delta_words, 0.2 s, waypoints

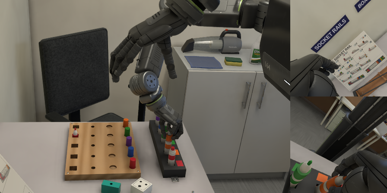R 126 619 1004, -1 100 1, 99 1 -16, 15, tips 12 25 104, 20 52 105, 5 53 105, -8 35 48, -18 35 43. L 16 234 577, 0 100 0, 99 0 13, 81, tips 13 10 103, 18 -89 104, 3 -90 105, -11 -90 102, -24 -88 86. Base. Camera 720, 3 43 90, 100 -7 0

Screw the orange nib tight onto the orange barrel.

R right 1 down 1 away 1 cw 34 close 15t501503499i499498499m500498499r500500500l500500501 L away 1 B500500500
